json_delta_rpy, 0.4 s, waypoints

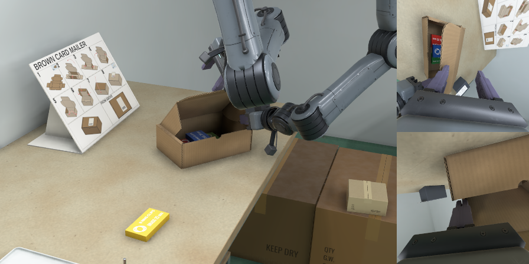R 315 -75 901, 94 -3 -34, 4 100 2, 2. L 317 44 1054, 65 -2 -76, 76 -1 65, 63. Base. Camera -870 853 1517, 77 -50 -40, -54 -84 1

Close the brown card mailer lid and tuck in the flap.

{"right": {"position": {"x": 1.0, "y": 0.0, "z": 0.6}, "rotation": {"roll": 0.2, "pitch": 0.2, "yaw": -0.1}, "grip": 0.00}, "left": {"position": {"x": -6.7, "y": 0.1, "z": -41.0}, "rotation": {"roll": 0.3, "pitch": 3.7, "yaw": 0.0}, "grip": 0.68}, "base": {"forward": 0.1, "left": 0.1, "turn_left": 0.0}}
